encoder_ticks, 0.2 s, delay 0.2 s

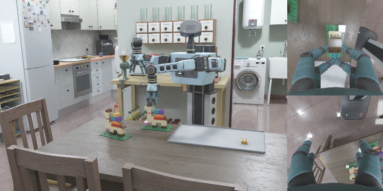R joints 97 89 -61 133 117 -116 -39, 291 -320 334, 0 0 -100, 0 100 0, 112, tips 19 -66 131, 19 66 131, -19 66 131, -19 -66 131. L joints 98 11 -100 78 -81 83 -91, 495 -3 171, 0 0 -100, -92 -39 0, 24, tips 19 20 130, 19 -20 131, -19 -5 126, -19 5 126. Torso joints 656. Camera 1879 1183 609, -72 -66 -21, -67 74 -2
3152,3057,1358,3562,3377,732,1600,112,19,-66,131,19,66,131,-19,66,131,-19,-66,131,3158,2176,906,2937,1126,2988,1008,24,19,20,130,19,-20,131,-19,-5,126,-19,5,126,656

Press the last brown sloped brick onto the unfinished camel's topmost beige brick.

3150,3052,1356,3556,3373,732,1599,112,19,-66,131,19,66,131,-19,66,131,-19,-66,131,3144,2170,898,2925,1119,2978,1002,9,19,-10,116,20,25,99,-19,23,106,-19,-21,106,656
